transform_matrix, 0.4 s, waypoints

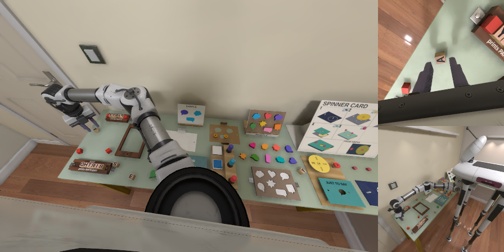R 568 571 48, 0 -1 -100, 78 -63 1, 33. Base. Head 7 54. Camera 242 9 603, 58 7 -81, 12 -99 0
matrix: 0.629 0.777 0.002 0.568 0.777 -0.629 -0.008 0.571 -0.005 0.007 -1.000 0.048; gripper: 0.033
base: 0.000 0.000 0.000
head: 0.120 0.948

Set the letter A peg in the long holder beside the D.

matrix: 0.626 0.780 -0.001 0.568 0.780 -0.626 -0.006 0.571 -0.006 0.003 -1.000 0.026; gripper: 0.000
